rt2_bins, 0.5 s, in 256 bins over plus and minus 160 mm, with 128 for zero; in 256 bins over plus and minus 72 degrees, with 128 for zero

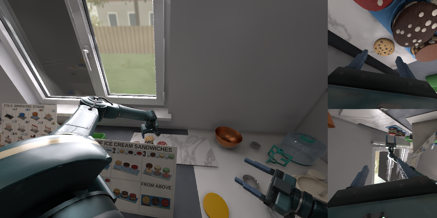R 477 -26 211, 19 97 -16, -94 14 -30, 80. L 494 511 63, 14 29 -95, -91 42 -1, 80. Base. Head 39 30. Camera 100 57 619, 67 54 -50, 63 -78 0

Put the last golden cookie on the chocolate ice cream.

0 128 128 128 128 128 128 70 130 130 122 129 127 127 70 128 128 128 128 128
